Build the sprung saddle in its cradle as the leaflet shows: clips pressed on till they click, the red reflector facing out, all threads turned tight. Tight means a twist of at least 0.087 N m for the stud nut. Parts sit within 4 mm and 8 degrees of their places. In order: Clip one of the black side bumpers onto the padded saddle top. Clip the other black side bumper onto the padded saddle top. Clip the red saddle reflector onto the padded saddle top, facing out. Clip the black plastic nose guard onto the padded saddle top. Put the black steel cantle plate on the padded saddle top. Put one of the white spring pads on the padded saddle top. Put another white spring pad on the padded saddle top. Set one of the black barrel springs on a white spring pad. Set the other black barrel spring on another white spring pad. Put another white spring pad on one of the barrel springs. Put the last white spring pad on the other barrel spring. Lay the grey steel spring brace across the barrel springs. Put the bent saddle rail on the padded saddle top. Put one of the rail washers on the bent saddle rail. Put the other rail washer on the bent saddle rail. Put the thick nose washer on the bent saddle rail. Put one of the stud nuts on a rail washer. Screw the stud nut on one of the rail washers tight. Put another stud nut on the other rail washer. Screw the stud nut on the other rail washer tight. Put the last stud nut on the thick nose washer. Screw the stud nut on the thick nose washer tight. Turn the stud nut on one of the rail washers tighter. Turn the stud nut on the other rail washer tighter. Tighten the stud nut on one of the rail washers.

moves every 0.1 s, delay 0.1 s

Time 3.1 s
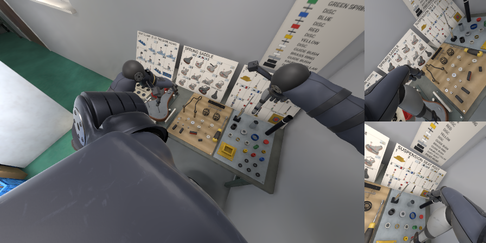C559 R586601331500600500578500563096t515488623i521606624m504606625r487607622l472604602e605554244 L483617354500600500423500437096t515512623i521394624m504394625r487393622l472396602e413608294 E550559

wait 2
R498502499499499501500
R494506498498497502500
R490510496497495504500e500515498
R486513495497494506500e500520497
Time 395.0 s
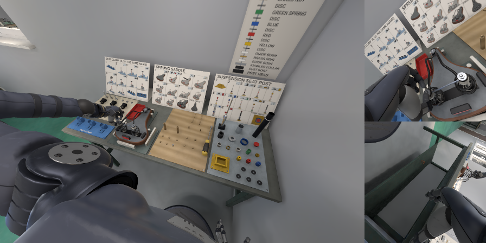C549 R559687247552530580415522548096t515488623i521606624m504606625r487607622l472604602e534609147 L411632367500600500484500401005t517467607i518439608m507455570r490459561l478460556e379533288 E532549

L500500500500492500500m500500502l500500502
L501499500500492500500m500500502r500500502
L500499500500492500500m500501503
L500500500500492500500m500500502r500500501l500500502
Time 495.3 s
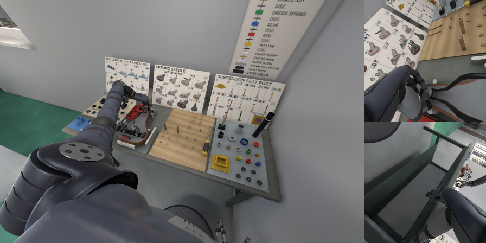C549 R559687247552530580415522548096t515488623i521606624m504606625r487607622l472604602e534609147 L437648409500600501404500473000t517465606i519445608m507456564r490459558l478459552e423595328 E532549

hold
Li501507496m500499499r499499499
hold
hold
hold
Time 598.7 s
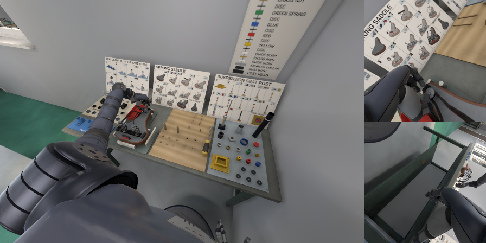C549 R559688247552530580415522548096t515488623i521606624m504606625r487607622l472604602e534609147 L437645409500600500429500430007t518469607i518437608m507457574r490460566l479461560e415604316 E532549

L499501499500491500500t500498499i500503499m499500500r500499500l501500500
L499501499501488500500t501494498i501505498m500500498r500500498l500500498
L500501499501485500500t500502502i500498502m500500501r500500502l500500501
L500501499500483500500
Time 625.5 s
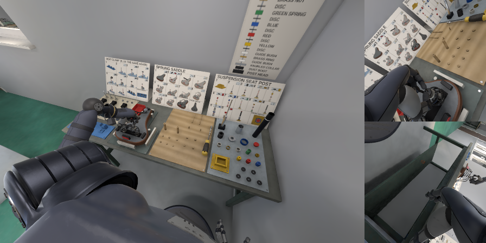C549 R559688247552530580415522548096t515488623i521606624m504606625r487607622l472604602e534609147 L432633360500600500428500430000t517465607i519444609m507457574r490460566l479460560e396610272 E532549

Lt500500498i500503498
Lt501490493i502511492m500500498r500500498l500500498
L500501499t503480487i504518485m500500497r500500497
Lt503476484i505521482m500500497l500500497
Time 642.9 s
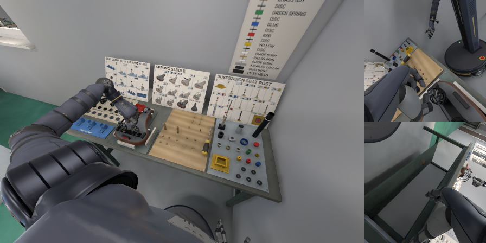C549 R559687247552530580415522548096t515488623i521606624m504606625r487607622l472604602e534609147 L431628360500600500410500544006t517468606i518437608m506457574r490460566l478461560e387583299 E532549

L491497503500470500500
L491497502500469500500
L492498502500469501500
L492498502500469501500
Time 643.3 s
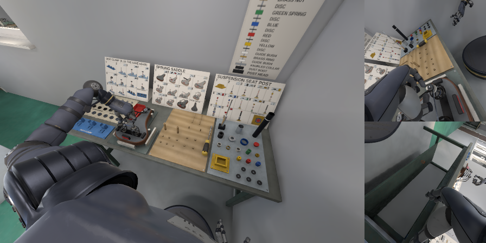C549 R559687247552530580415522548096t515488623i521606624m504606625r487607622l472604602e534609147 L427626361500600500400500500006t517468606i518437608m506457574r490460566l478461560e386591288 E532549

L492499502500469500500
L492499502501470500500e500511476
L493499502501470500500e500509477
L493499502500469500500
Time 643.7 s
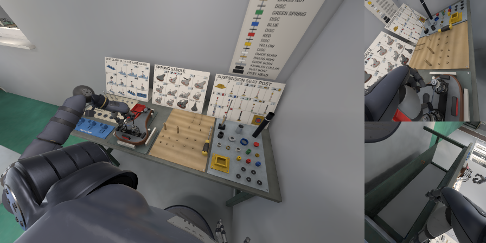C549 R559687247552530580415522548096t515488623i521606624m504606625r487607622l472604602e534609147 L424626362500600500408500461006t517468606i518437608m506457574r490460566l478461560e386595280 E532549

L493500502500469500500
L493500503500470500500
L492500502500470500500
L492500502500469500500
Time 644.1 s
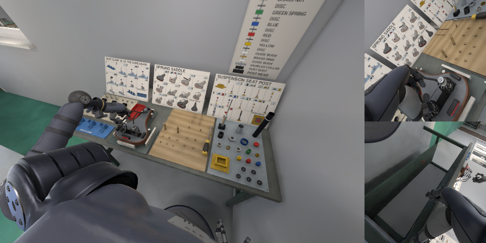C549 R559687247552530580415522547096t515488623i521606624m504606625r487607622l472604602e534609147 L421626363500600500439500421006t517468606i518437608m506457574r490460566l478461560e388600271 E532549

L493500502500469500500
L493500503501469500500
L493500503500469500500
L492501502500469500500
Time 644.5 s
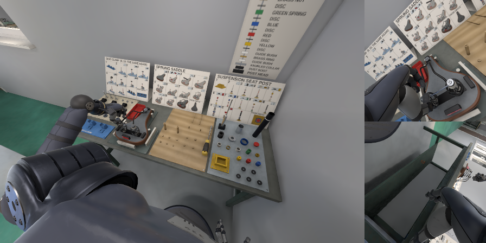C549 R559687247552530580415522548096t515488623i521606624m504606625r487607622l472604602e534609147 L417626364500600500481500402006t517468606i518437608m506457574r490460566l478461560e391604268 E532549

L492501502500469501500
L492502503500470501500
L491502503500470500500
L491503503500470500500
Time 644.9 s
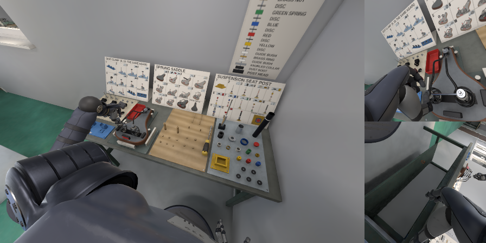C549 R559687247552530580415522548096t515488623i521606624m504606625r487607622l472604602e534609147 L414626365500600500526500403006t517468606i518437608m506457574r490460566l478461560e394608271 E532549

L492504503500473500500
L493504502500477500500
L496505501500483500500
L498505501500488500500
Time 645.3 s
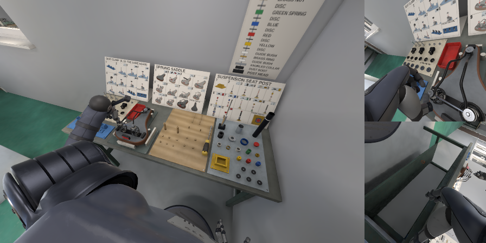C549 R559687247552530580415522548096t515488623i521606624m504606625r487607622l472604602e534609147 L410628366500600501560500420006t517468606i518437608m506457574r490460566l478461560e398611276 E532549

L499503500500493501500
hold
hold
hold
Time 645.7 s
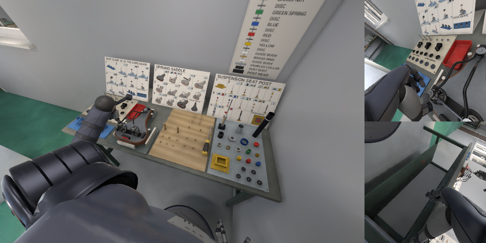C549 R559687247552530580415522548096t515488623i521606624m504606625r487607622l472604602e534609147 L410629366499600501567501426006t517468606i518437608m506457574r490460566l478461560e399612277 E532549

L501504500499499499500t500498500i500502499
L501508500499498499500t501494498i501506498m500500498r500500498l501500498
L501509500t500498499i500503499m500499500r500500499l501500499
L500506500500499500500t501494497i501506497m500500498r500500498l501500498
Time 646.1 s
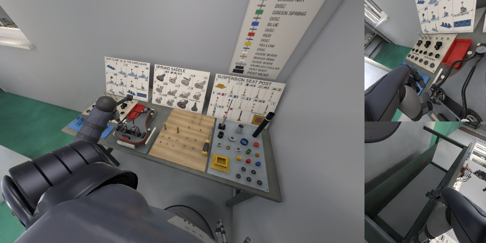C549 R559687247552530580415522548096t515488623i521606624m504606625r487607622l472604602e534609147 L410632366500600500568500427001t518465605i518441607m506457573r490460565l479461559e400613277 E532549

L500503500t499499501i500503501m500500502r500500501l500500501
L500501500500499500500
Lt500505502i500502502
Li500504501r500500501
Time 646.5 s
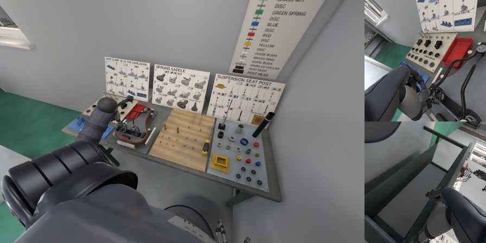C549 R559687247552530580415522548096t515488623i521606624m504606625r487607622l472604602e534609147 L410632366500600500569500428000t517464606i519444608m506457574r490460566l479461560e400613277 E532549

Li500504500
Lt500494498i501505497m500500499l500500499
Lt501484492i503513490m500500497r500500497l500500498
Lt503477486i505519483l501500497
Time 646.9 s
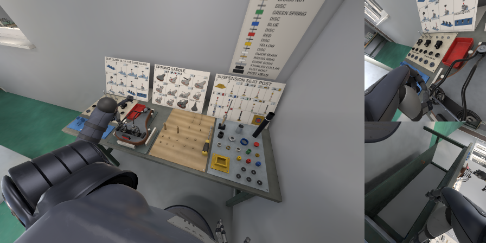C549 R559687247552530580415522548096t515488623i521606624m504606625r487607622l472604602e534609147 L410632366500600500569500427000t518465606i519445609m507457573r490460566l479461559e400613277 E532549

Lt503477485i505521482m500500497r500500497
Lt503476484i505523481m500500497r500500497l501499497
Lm500500497r500500497
Lm500500497l500500498
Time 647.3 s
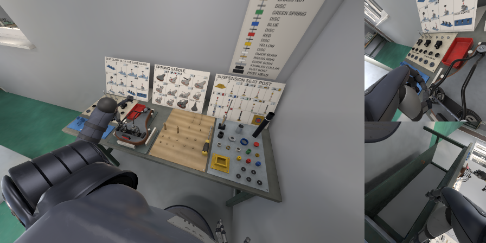C549 R559687247552530580415522548096t515488623i521606624m504606625r487607622l472604602e534609147 L410632366500600500569500427000t518464606i519444609m507457569r490460561l479460555e400613277 E532549

Lm500500497r500500497l500500498
hold
Lt503476483m500500497r500499497l500499498
hold
hold
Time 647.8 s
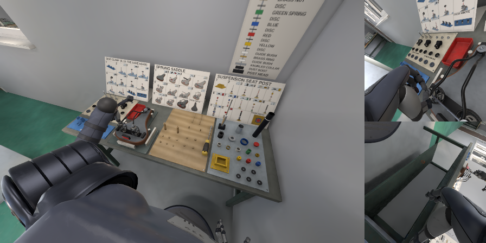C549 R559687247552530580415522548096t515488623i521606624m504606625r487607622l472604602e534609147 L410632366500600500569500427000t518464606i519444609m507457565r490459558l479459552e400613277 E532549

Lm500499498r499499499l500499499
hold
hold
Lm500499499r500499499l500499499
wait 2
L500500501500510500500
L500500501500520500500
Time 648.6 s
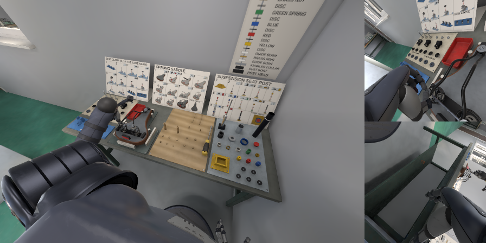C549 R559687247552530580415522548096t515488623i521606624m504606625r487607622l472604602e534609147 L410632366500600500565500424000t518464606i519444609m507455563r490458556l478458551e399612276 E532549

L500500501500524500500e488489485
L501500501500524500500
L501500501500524500500
L501501501500524500500
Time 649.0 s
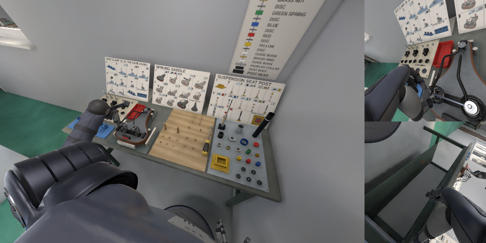C549 R559687247552530580415522548096t515488623i521606624m504606625r487607622l472604602e534609147 L410633366500600499534499406000t520464607i519444609m507455563r490458556l478458551e395608270 E532549

L501501501500524500500
L501501501500524500500
L501501501500525499500
L501501501500523499500
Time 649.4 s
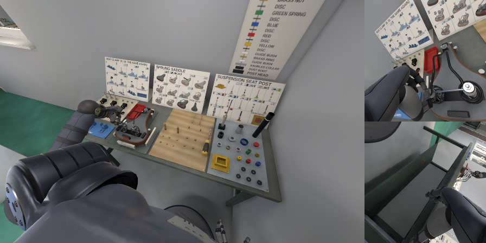C549 R559687247552530580415522548096t515488623i521606624m504606625r487607622l472604602e534609147 L410633367500600499499499400000t520464607i518444609m507455563r490458556l478458551e391604268 E532549

L502500501501514500500
hold
L502501500500501500500
hold
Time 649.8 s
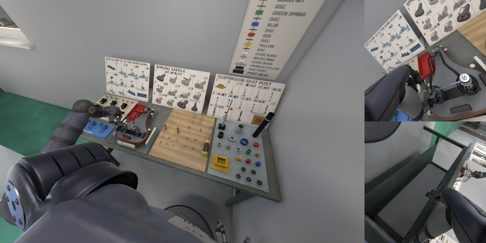C549 R559687247552530580415522548096t515488623i521606624m504606625r487607622l472604602e535609147 L410632367500600500487500401000t521464607i518444609m507455563r490458556l478458551e390602267 E532549

L501500500500500500500
hold
hold
hold
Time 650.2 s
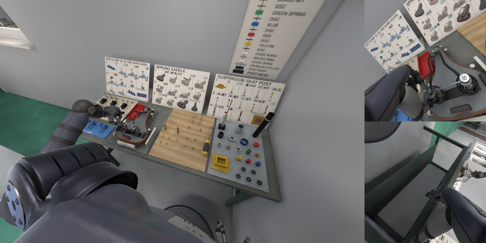C549 R559687247552530580415522548096t515488623i521606624m504606625r487607622l472604602e534609147 L410632367500600500487500401000t521464607i518444609m507455563r490458556l478458551e390602267 E532549

L500500500
hold
hold
Lt500476483i506524480r500499500
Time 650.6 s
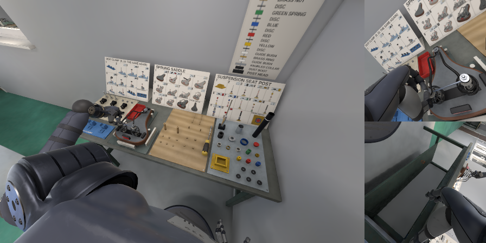C549 R559687247552530580415522548096t515488623i521606624m504606625r487607622l472604602e534609147 L410632367500600500487500401000t520464607i519444609m507455563r490458556l478458551e389602267 E532549

Lt500477484i505523481
Lt499488493i502512492
Lt501500500i501500500r500501500
L501500500t500502500i499498500
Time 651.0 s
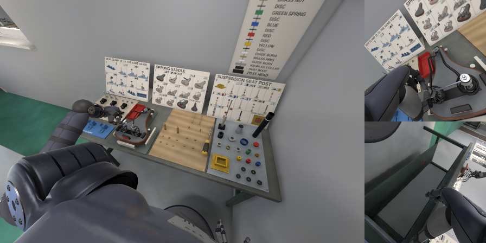C549 R559687247552530580415522547096t515488623i521606624m504606625r487607622l472604602e534609147 L410632367500600500487500401000t520464607i521444610m507455563r490457556l478458551e390602267 E532549

Lt501503500i497497500
Lt500505500i498495500
Lt499504500i499493499m500501504r500500503l500502503
Lt498502500i499495499m500502507r500501504l500501503
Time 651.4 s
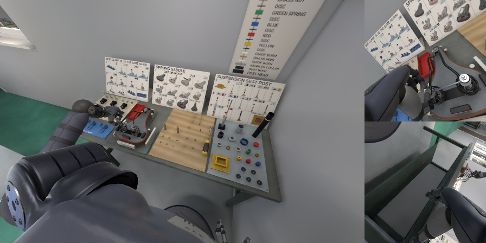C549 R559687247552530580415522548096t515488623i521606624m504606625r487607622l472604602e534609147 L410632367500600500487500401007t520469607i518439609m507455563r490458557l478458551e389602267 E532549

Lm500502507l501502505
Li500500499m500500507r500501506
Lt499500499l500500502
Lt499500500m500500504r500500504l500500502
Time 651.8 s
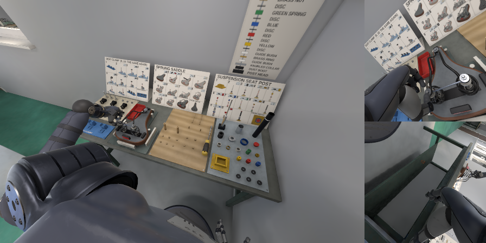C549 R559687247552530580415522548096t515488623i521606624m504606625r487607622l472604602e534609147 L410632367500600500487500401007t519469607i518437608m507457571r490460562l479460556e389602267 E532549

Lr500500502
L500498500r500500502l500500502
L501496500
L501494500499501500500l500500501
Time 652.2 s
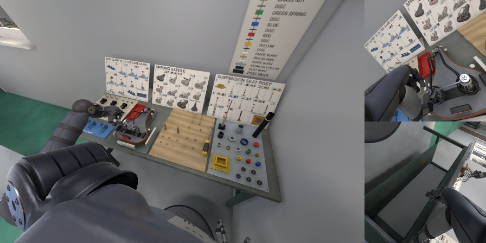C549 R559687247552530580415522548096t515488623i521606624m504606625r487607622l472604602e534609147 L410632367500600500487500401007t518469607i518437608m507457574r490460566l478460558e389602267 E532549

L501493500l501501502
L500495500500500500500
Ll501501501
hold
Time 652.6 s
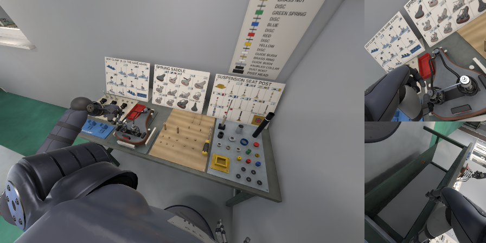C549 R559687247552530580415522548096t515488623i521606624m504606625r487607622l472604602e534609147 L411630367500600500486500401007t518469607i518437608m507457574r490460566l479461560e389601268 E532549

hold
L500500500500497500500t500499499
L500500500500494500500t500495498i500504499m500500499r500500499l500500499
L500500499500491500500t500499500i500501500m500499500r499500500l499500500
L500501499500487500500t500495498i500505498m500500499r500500499l500500499
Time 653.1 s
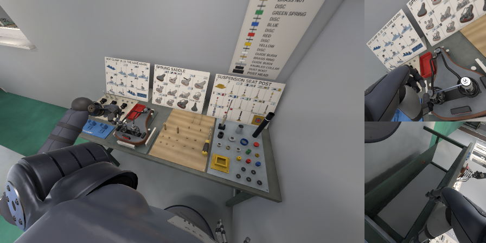C549 R559687247552530580415522548096t515488623i521606624m504606625r487607622l472604602e534609147 L410630367500600500492500400004t518467606i518439607m507457574r490460566l479461559e389602268 E532549

L500501499500484500500t500501501i500500501m500500501r500500501l500500501
L500501499500483500500t500497499i501504499m500500499r500500499l501500499
L500501499500482501500t500502501i500498501m499500501r500500501l500500501
L500502499500481501500
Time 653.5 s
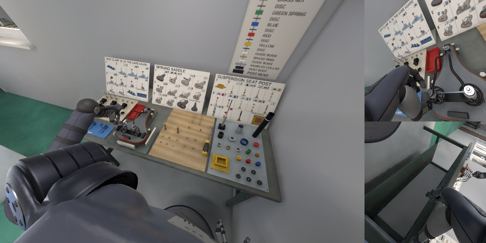C549 R559687247552530580415522548096t515488623i521606624m504606625r487607622l472604602e534609147 L410630366501600500515500401001t518465606i519441607m507457574r490460566l479461559e391605268 E532549

L501502499500481500500
L501501500500481500500
L500501500500482500500
L500501500500482500500r500500499
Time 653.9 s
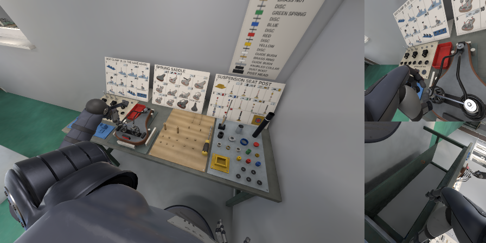C549 R559687247552530580415522548096t515488623i521606624m504606625r487607622l472604602e534609147 L410631366501600500546500411004t518467606i518439608m506457575r490460567l478461560e396609272 E532549

L500501499500482500500e505504511
L500501500500483501500
L500501500499486501500
L501501500499489500500
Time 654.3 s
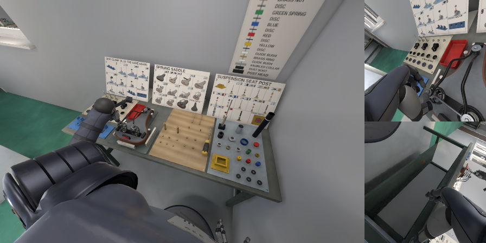C549 R559687247552530580415522548096t515488623i521606624m504606625r487607622l472604602e534609147 L410631366500600500566500425004t518467606i518439608m506457575r490460566l478461560e398611277 E532549

L501501500500493500500
L500500500500496500500
L500500500500497500500
L500500500500497500500
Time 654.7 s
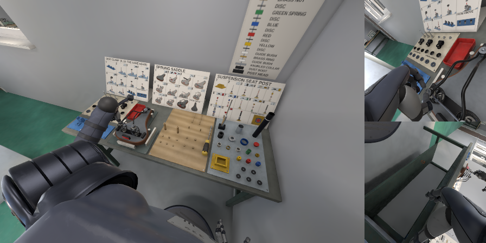C549 R559687247552530580415522548096t515488623i521606624m504606625r487607622l472604602e534609147 L410632366500600500572500431004t518467606i518439608m506457575r490460566l478461560e399612278 E532549

hold
L500500500500498500500
L500500500500498500500
L500500500500498500500
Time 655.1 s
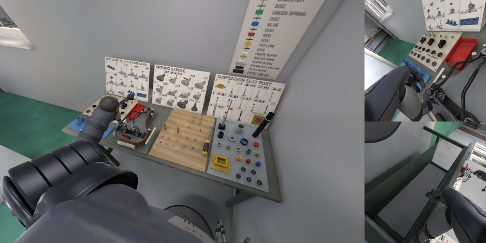C549 R559687247552530580415522548096t515488623i521606624m504606625r487607622l472604602e534609147 L410632366500600500574500433004t518467606i518439608m506457575r490460566l478461560e400612279 E532549

L500500500500497500500
L500501500500497500500
L500501500500498500500
L500500500500498500500
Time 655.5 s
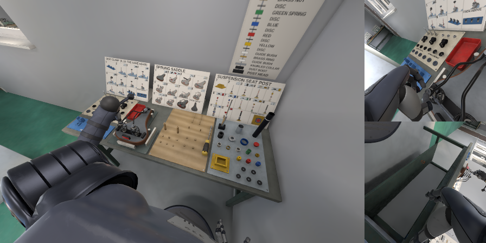C549 R559687247552530580415522548096t515488623i521606624m504606625r487607622l472604602e534609147 L410632366500600500577500436004t518467606i518439608m506457575r490460566l478461560e401613280 E532549

L500500500500498500500
L500500500500498500500
L500500499500497500500
hold
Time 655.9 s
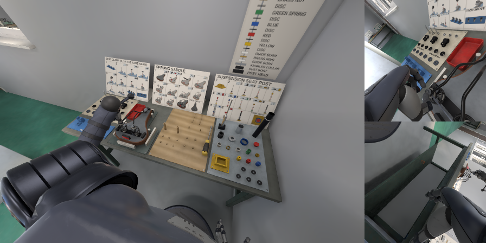C549 R559687247552530580415522548096t515488623i521606624m504606625r487607622l472604602e534609147 L410632366500600500579500439004t518467606i518439608m506457575r490460566l478461560e401613280 E532549

L500500500500498500500
L500500501500498500500
L500500500500497500500
hold
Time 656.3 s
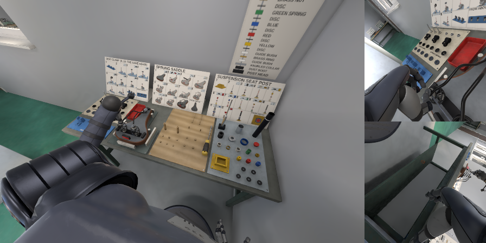C549 R559687247552530580415522548096t515488623i521606624m504606625r487607622l472604602e534609147 L410632366500600500581500441004t518467606i518439608m506457575r490460566l478461560e402613281 E532549

L500500500500498500500
L500500500500498500500
L501500500500497500500
hold
